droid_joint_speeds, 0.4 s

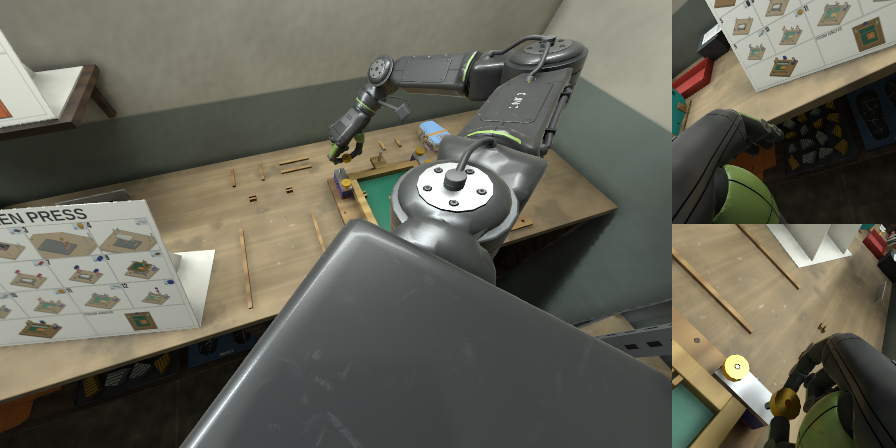R joints 78 99 -97 88 132 -65 -89, 315 -509 900, 0 1 -100, 47 88 1, 11, tips 18 29 106, 18 64 108, 7 45 63, -10 42 56, -22 42 50. L joints -15 52 36 133 74 -89 -5, 330 356 969, 0 0 -100, -91 42 0, 96, tips 15 12 123, 21 -106 124, 4 -106 125, -13 -107 122, -28 -104 102. Torso joints 427. Base. Head -57 57. Camera 58 -59 1383, 29 -45 -84, -84 -54 0

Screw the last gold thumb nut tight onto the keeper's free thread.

[-0.05, -0.14, -0.07, -0.11, 0.06, 0.05, -0.13, 1.00, 0.000, 0.000, 0.000, 0.000, 0.000, 0.000, 0.000, 0.000, 0.000, 0.000, 0.000, 0.000, 0.000, 0.000, 0.000, 0.00, 0.00, 0.00, 0.00, 0.00, 0.00, 0.00, 0.00, 0.000, 0.000, 0.000, 0.000, 0.000, 0.000, 0.000, 0.000, 0.000, 0.000, 0.000, 0.000, 0.000, 0.000, 0.000, 0.000, 0.000, 0.000, 0.000, 0.00, 0.00]
